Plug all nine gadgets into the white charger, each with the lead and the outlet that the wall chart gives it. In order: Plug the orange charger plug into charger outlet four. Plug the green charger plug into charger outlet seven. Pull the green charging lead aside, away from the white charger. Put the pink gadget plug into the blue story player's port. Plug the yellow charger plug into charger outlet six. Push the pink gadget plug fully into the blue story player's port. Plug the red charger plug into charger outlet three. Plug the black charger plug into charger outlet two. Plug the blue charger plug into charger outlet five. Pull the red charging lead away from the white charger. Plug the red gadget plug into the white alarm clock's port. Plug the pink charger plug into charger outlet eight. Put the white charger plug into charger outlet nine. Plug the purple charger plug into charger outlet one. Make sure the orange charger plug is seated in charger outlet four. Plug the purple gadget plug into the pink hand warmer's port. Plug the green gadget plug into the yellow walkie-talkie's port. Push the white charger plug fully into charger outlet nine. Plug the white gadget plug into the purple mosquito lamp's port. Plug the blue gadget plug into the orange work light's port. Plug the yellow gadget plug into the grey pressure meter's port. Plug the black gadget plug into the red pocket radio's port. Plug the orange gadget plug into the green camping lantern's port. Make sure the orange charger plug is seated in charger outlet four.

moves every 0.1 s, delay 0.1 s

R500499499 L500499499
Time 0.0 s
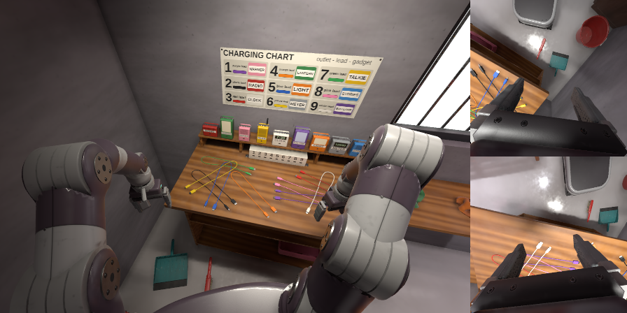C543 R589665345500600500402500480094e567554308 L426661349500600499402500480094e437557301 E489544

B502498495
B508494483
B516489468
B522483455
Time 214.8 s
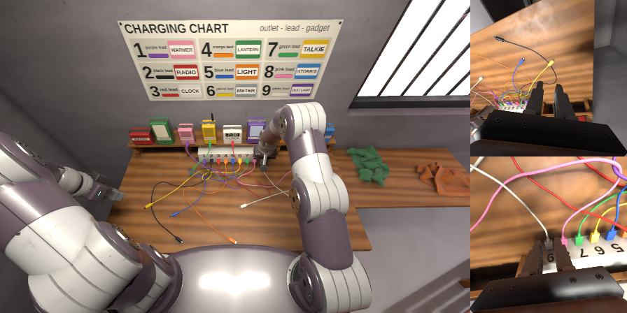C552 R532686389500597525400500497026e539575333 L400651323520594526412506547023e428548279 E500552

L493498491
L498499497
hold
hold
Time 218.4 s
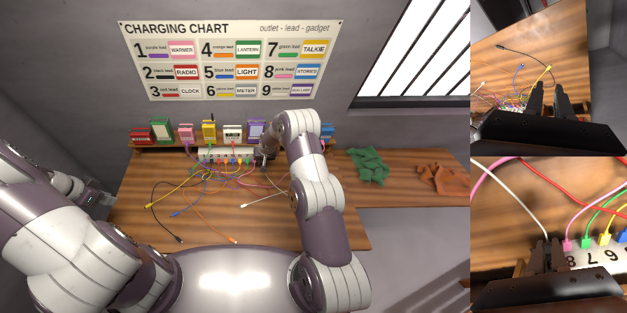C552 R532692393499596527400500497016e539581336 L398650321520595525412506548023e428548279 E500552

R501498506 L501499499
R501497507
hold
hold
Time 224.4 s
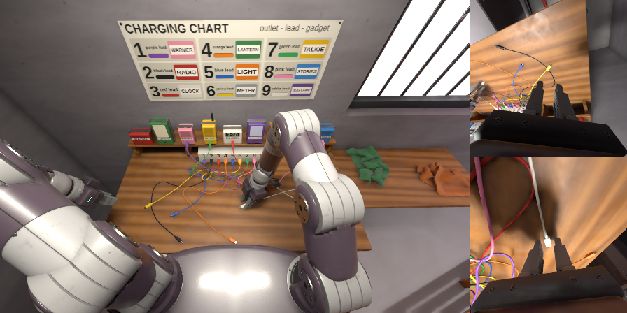C552 R511696338470593479541493409025e534578329 L398650321520595524412506548023e428548279 E500552

R501503499500500500500
hold
hold
R501499499500500500475
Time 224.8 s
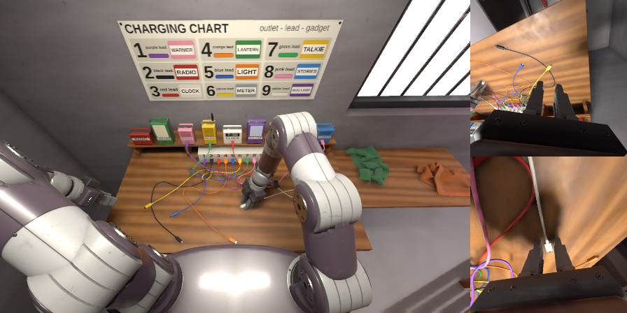C552 R511698339470593479541493409025e534579329 L398650321520595524412506548023e428548279 E500552

hold
hold
hold
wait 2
R501495500
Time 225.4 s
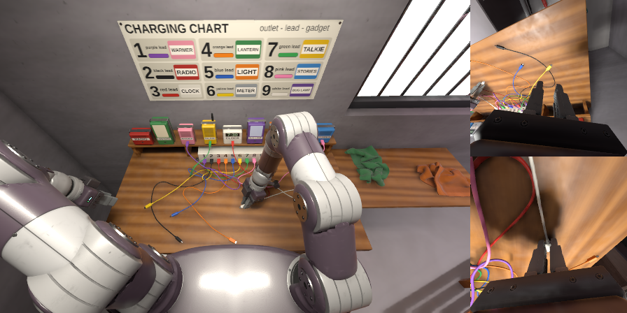C552 R511698338470593479541493409012e534578329 L398650321520595524412506548023e428548279 E500552

R501490500500501500500
R501485501500504500500
R502482503501507500500
R503481507501511500500
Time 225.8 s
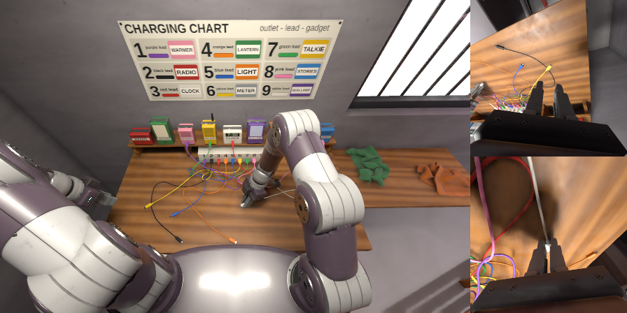C552 R512693339469593481537493407012e535573326 L398650321520595524412506548023e428548279 E500552

R503482510500515501500
R504483511500518501500
R504484512501518500500
R504484512501518500500
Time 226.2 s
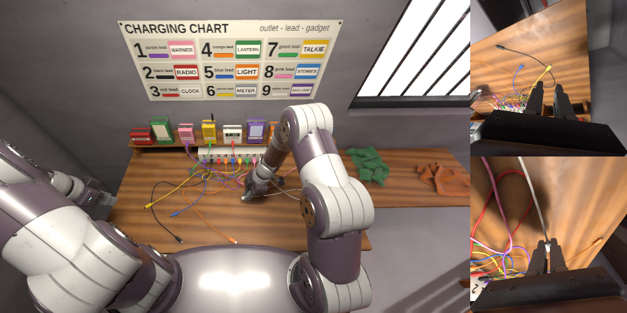C552 R513685344465593490513494401012e539567323 L398650321520595524412506548023e428548279 E500552

R503483511501518500500
R503483511500518500500
R504484512500518500500
R504486512501518500500
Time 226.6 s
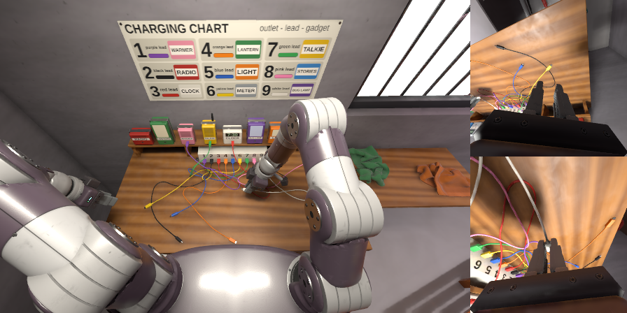C552 R514678350464593501485495401012e540561320 L398650321520595524412506548023e428548279 E500552

R505488513501518500500
R505490515501518500500
R505493516501518500500
R505496517501518499500
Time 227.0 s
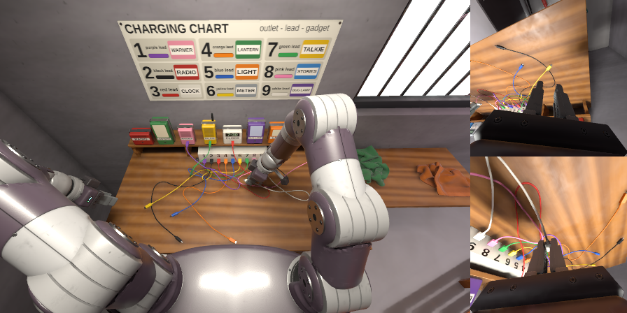C552 R516673356466593512458496409012e541558318 L398650321520595524412506548023e428548279 E500552

R506499518501518499500
R506499519501518500500
R506499519501519500500
R506499519501519499500
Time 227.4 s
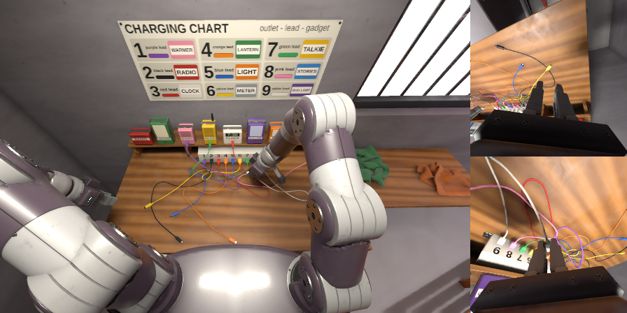C552 R518673365471593521434496425012e541559319 L398650321520595524412506548023e428548279 E500552

R505498518501518499500
R505497518501518499500
R505495518501518499500
R505493518502518500500
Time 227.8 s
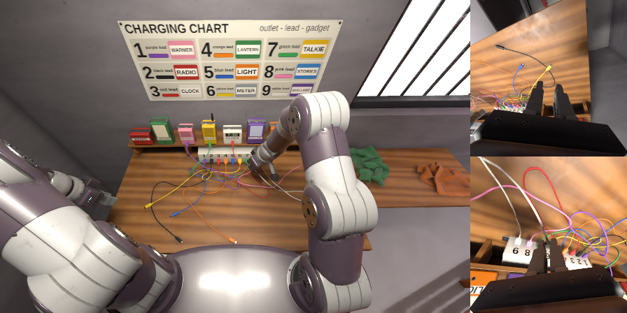C552 R520672373480594529415498447012e539559321 L398650321520595524412506548023e428548279 E500552

R506492518502518500500
R505492516501517499500
R504492516500517499500
R504491516500517500500
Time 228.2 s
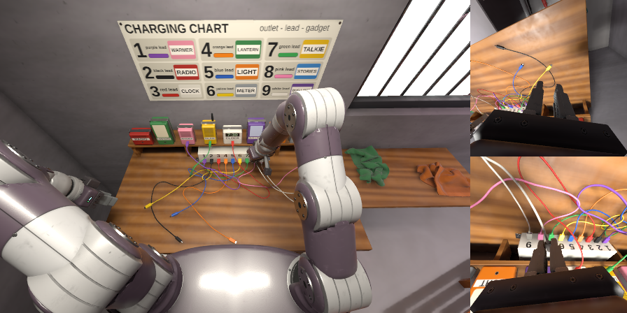C552 R522669381489593534404499471012e537559322 L398650321520595524412506548023e428548279 E500552

R506491517501518500500
R506493518501515499500
R504495519500511499500
R502497517500506500500
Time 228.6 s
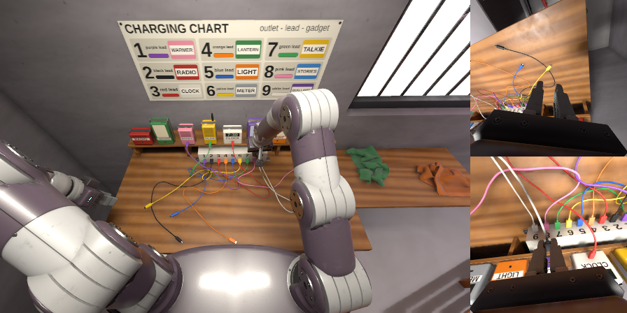C552 R523666390498593536400500494012e535562324 L398650321520595525412506548023e428548279 E500552

R501500512501502500500
R501500506
hold
hold
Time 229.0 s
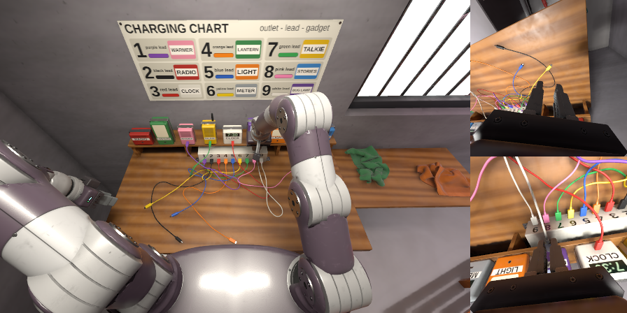C552 R524666394499593536400500497012e535564325 L398650321520595524412506548023e428548279 E500552

hold
R501499499
hold
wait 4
R501500502
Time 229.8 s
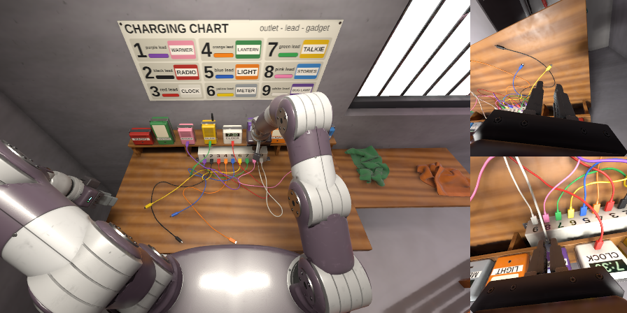C552 R524666394499593536400500497012e535563325 L398650321520595524412506548023e428548279 E500552

R501501505
R501501508501501501500
R501500509
R501499508501500500500
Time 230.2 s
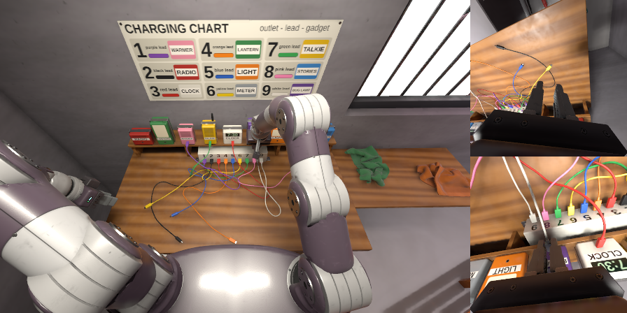C552 R524667398499593537400500498012e535566327 L398650321520595524412506548023e428548279 E500552

R501499507
R501499507
R501498507
R501498508
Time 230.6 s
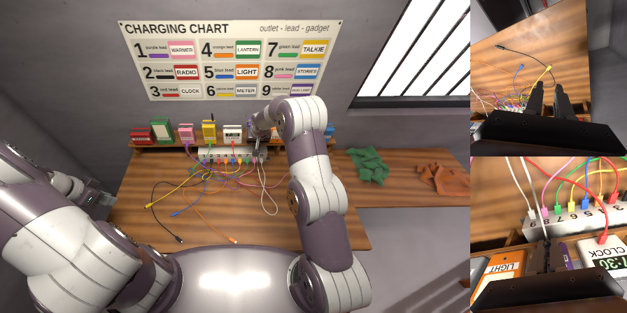C552 R524667401499593536400500498012e535568329 L398650321520595525412506548023e428548280 E500552

R501498509
hold
hold
hold
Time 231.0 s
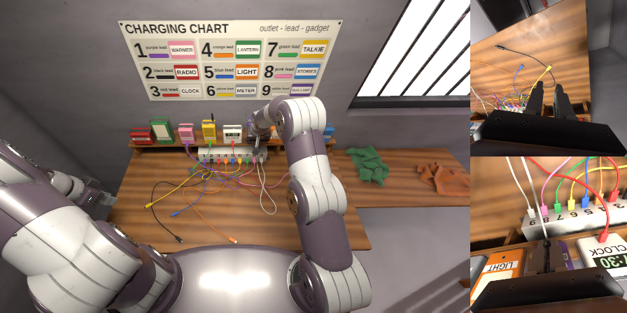C552 R524667401499593536400500498012e535568329 L398650321520595525412506548023e428548280 E500552

hold
R501499501501500500500
R501499498
R501499497500500500500
hold
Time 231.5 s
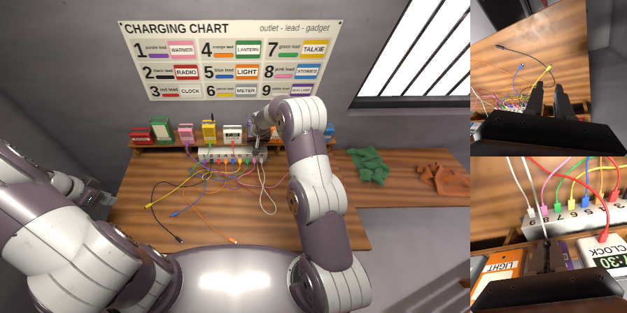C552 R524667400499593536400500498012e535568328 L398651321520595524412506548023e428548279 E500552

hold
R501499497500500500510
hold
hold
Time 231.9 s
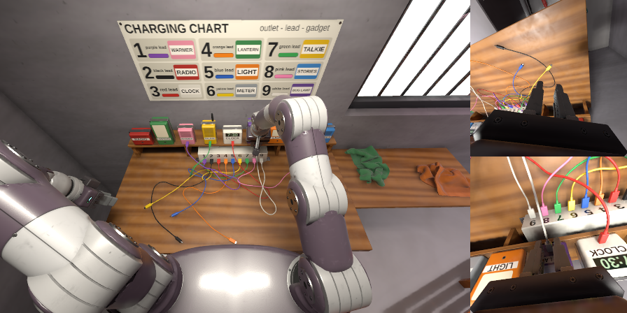C552 R524667400499593536400500498022e535567328 L398650321520595524412506548023e428548279 E500552

hold
hold
hold
R501495496
R500490493500500500503
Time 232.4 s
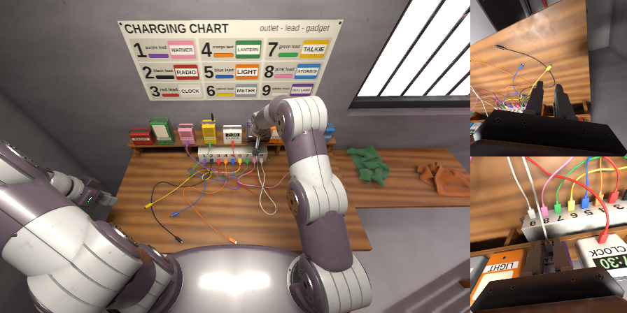C552 R524666400499593536400500498022e535567328 L398650321520595524412506548023e428548279 E500552

R498483489500498500500
R496477486500494500504
R490476483499489500500
R483479481499485500500
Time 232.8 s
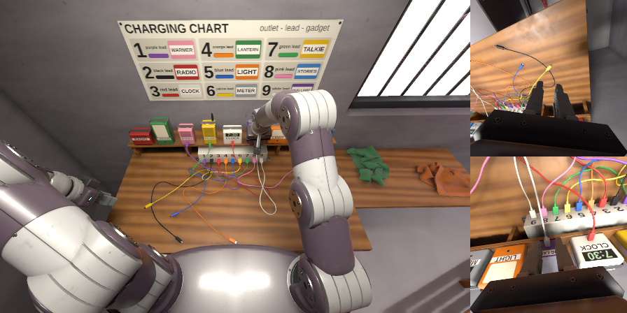C552 R521657394496593535401500489028e536559322 L398650321520595524412506548023e428548279 E500552

R476487479499483500500
R472494477499482500500
R469498475499481501500
R469499474499481501500
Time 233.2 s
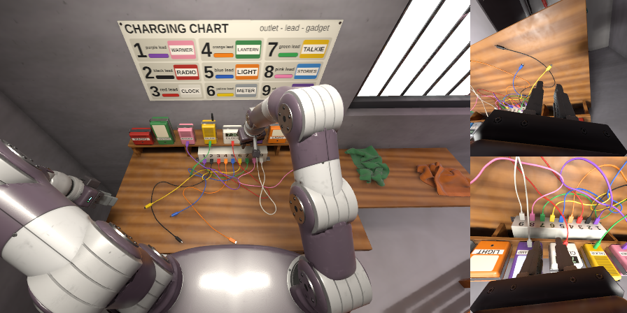C552 R509654384487594532407500462028e533554316 L398650321520595524412506548023e428548279 E500552

R469499475499482500500
R468500474499481500500
R469500474499481500500
R469500474499481500500
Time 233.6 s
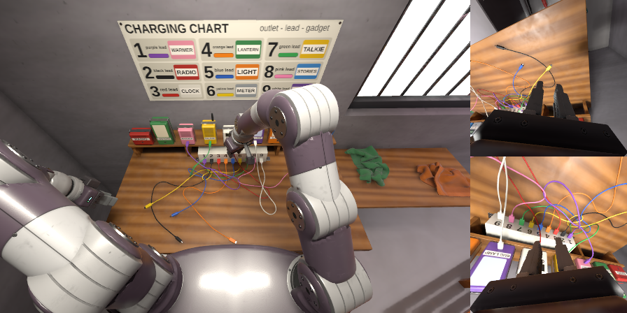C552 R495654373479594527421500438028e528552312 L398650321520595524412506548023e428548279 E500552

R469499475499481500500
R469499475499481500500
R469499474499481500500
R469500474499481500500
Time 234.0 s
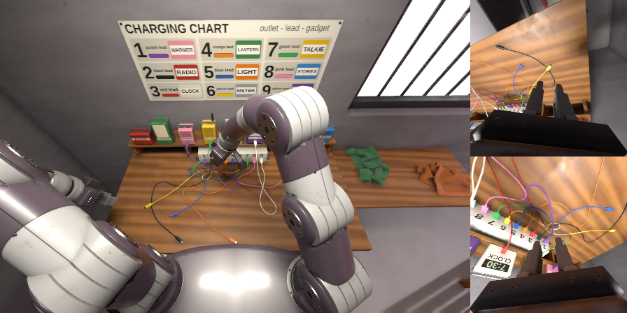C552 R481654362474595519442501418028e522551309 L398650321520595524412506548023e428548279 E500552

R469500474499481501500
R469500474499482501500
R470503475500482500500
R471508477500481500500
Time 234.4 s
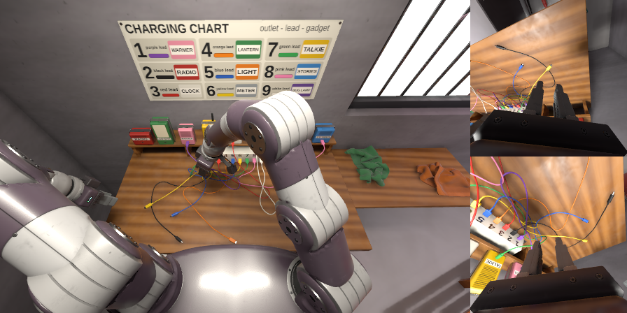C552 R468655351470595511467500406028e516552306 L398650321520595524412506548023e428548279 E500552

R474515479499481500500
R477522480499481500500
R479527481500481500500
R480528482500482500500
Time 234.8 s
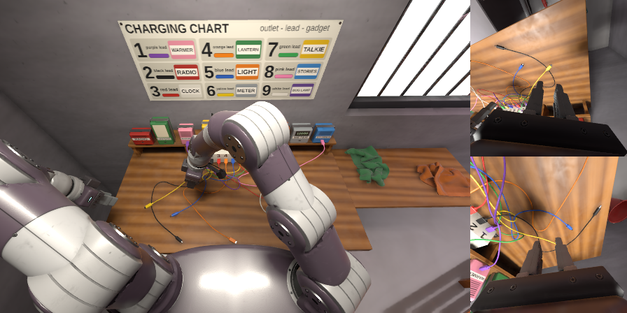C552 R457664343469595501495500400028e508559307 L398650321520595524412506548023e428548279 E500552

R479529482500481500500
R479529482500481500500
R479529483500482501500
R480529483500482501500
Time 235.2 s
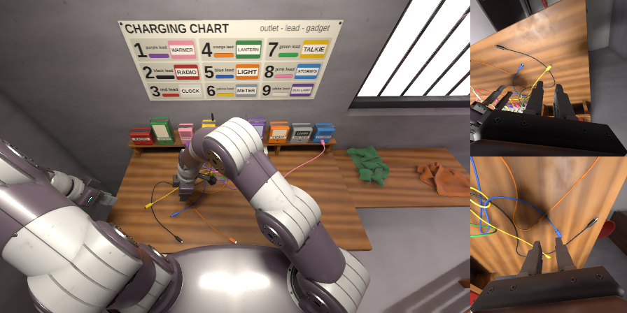C552 R447677335471595493523500403028e499570309 L398650321520595524412506548023e428548279 E500552

R481528483500482500500
R482526484500483500500
R486519488501488501500
R492511492501493501500
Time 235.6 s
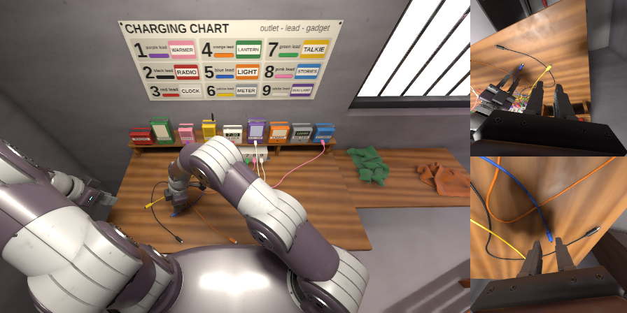C552 R440688329474595486546499411028e492581309 L398651321520595524412506548023e429548279 E500552

R497505495500496500500
hold
R501500499
hold
hold
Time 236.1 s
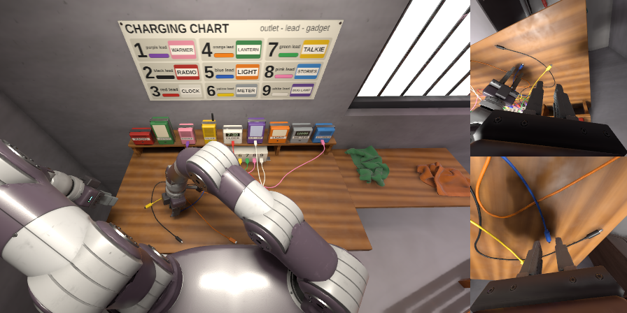C552 R439690328474596485549499413028e490583309 L398650321520595524412506548023e428548279 E500552

hold
R497502498500499501496
R493506495500499501489
R490511493
R489514493501499501500
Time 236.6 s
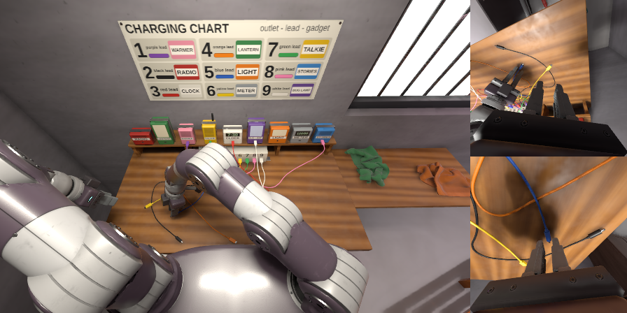C552 R436692327474595485549499413017e488587308 L398650321520595524412506548023e428548279 E500552

R493512495
R499510498
R503506500
R506503502
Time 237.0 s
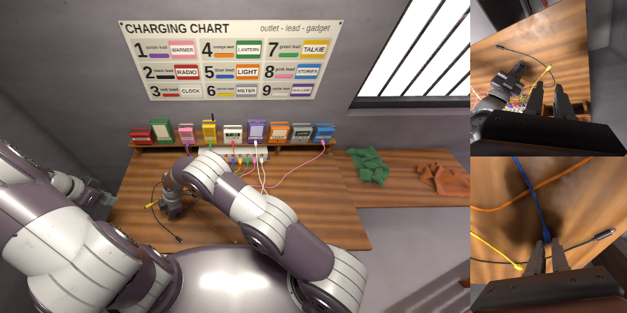C552 R434698326474595485550500414017e487591308 L398650321520595524412506548023e429548279 E500552

R510500504
R513499506
R511499505
R507500503500500500483
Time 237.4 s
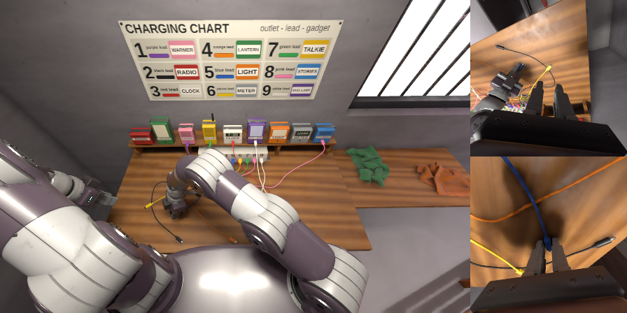C552 R438698328473595485550501413017e489590310 L398650321520595524412506548023e429548279 E500552

R504499501
hold
hold
hold
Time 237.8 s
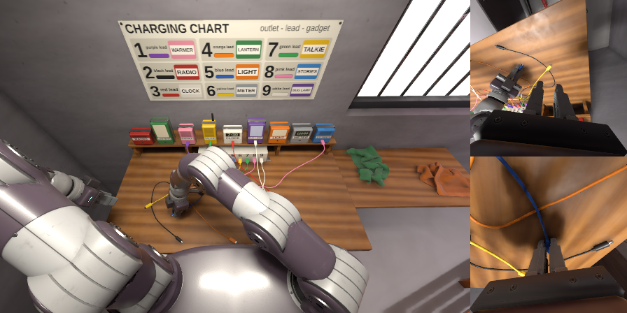C552 R439698328473595485550500413011e489590310 L398650321520595524412506548023e428548279 E500552

hold
R501495499
R501490500
R503480501500503500500
R506470501500507500500
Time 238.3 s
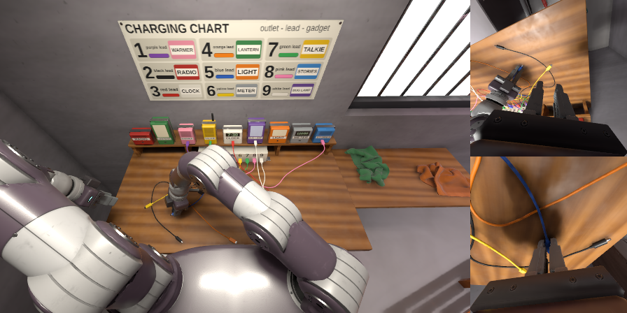C552 R439694329473595486549501413011e491586310 L398651321520595524412506548023e429548279 E500552

R511465503500512500500
R517466505500515499500
R527474507499517499500
R536483509499518500500
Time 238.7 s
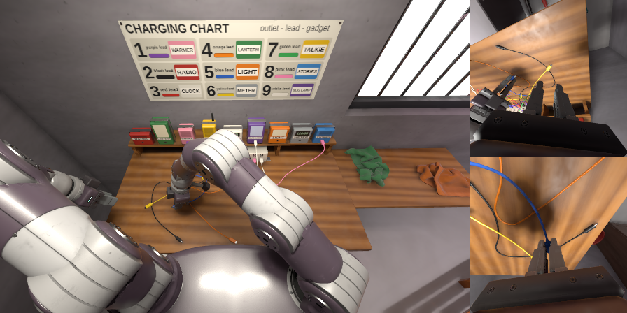C552 R447680332470595492528501404011e497571308 L398650321520595524412506548023e428548279 E500552

R542489510500518500500
R545493510500518499500
R546495510500518499500
R547495511500518499500
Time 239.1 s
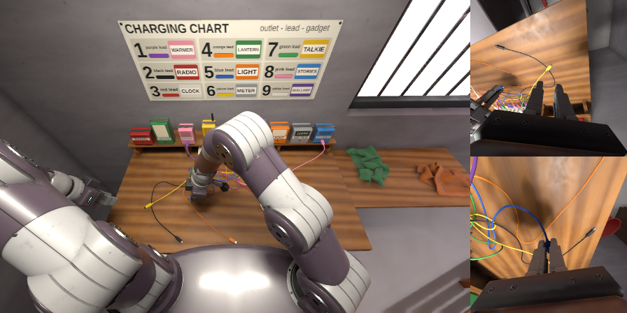C552 R465676337469595500501501400011e508562310 L398650321520595524412506548023e428548279 E500552

R547495511500518499500e523486507 Le500501500
R547496510500519499500e523487506
R547496510500519499500e525489504
R547496510500518499500e525492503
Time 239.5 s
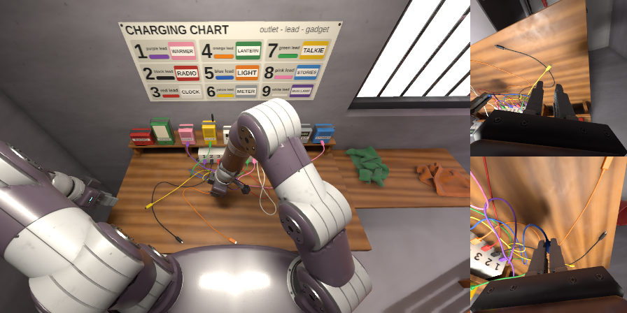C552 R485675343470595509473500404011e519557312 L398651321520595524412506548023e428549279 E500552

R546495510500518499500e525493503
R546496510500518500500e525493503
R547496510500519500500
R546495510500519499500
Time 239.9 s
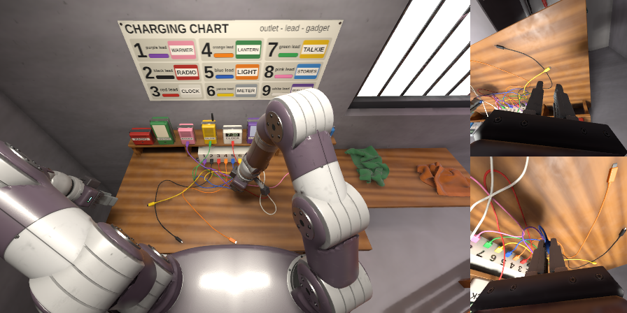C552 R505672348473595517447500415011e531554313 L398651321520595524412506548023e428549279 E500552

R547495510500518499500
R546495511500518499500
R546495511500519499500
R546496511500518499500
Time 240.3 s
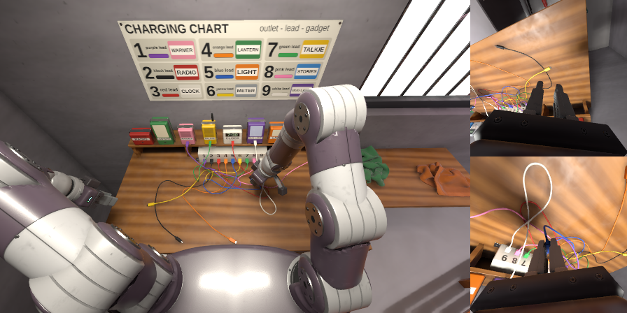C552 R525670353479595523426500433011e542551313 L398651321520595524412506548023e428549279 E500552

R546495512500518499500
R544495513500519499500
R537496519501519499500
R529496525501518499500
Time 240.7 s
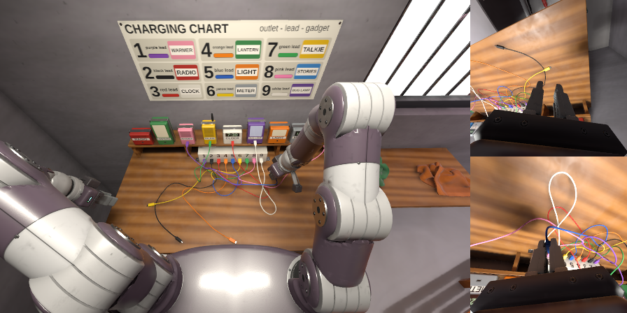C552 R543668361487595528410500456011e551551315 L398650321520595525412506548023e428549279 E500552

R519497531500517500500
R510497536500516500500
R506497540501516499500
R505497543501517499500
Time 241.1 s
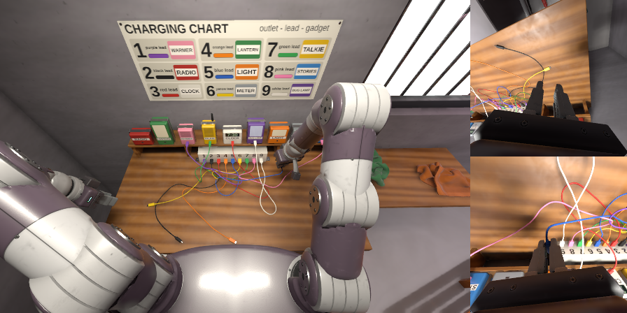C552 R549667376494595530402500480011e551555320 L398651321520595524412506548023e428549279 E500552

R504498540501515500500
R504499536501511500500
R502500527501506500500
R501500516
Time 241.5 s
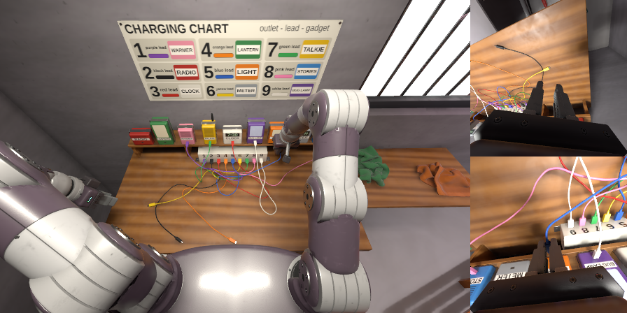C552 R550667392499595530400500497011e550562326 L398651321520595524412506548023e428549278 E500552

R500499507501501500500
hold
hold
hold
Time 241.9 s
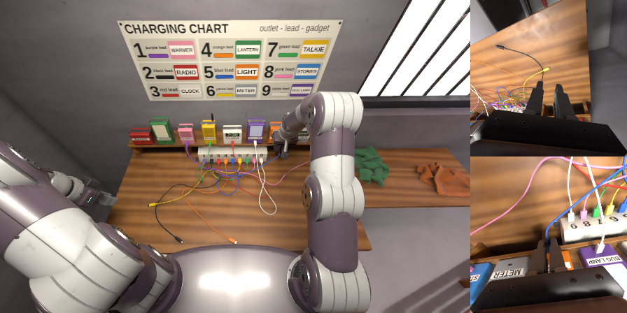C552 R550667394500595531400500497011e550563327 L398651321520595524412506548023e428549279 E500552

hold
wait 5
R501500503499500500500
R501501507
R501501510499500500500
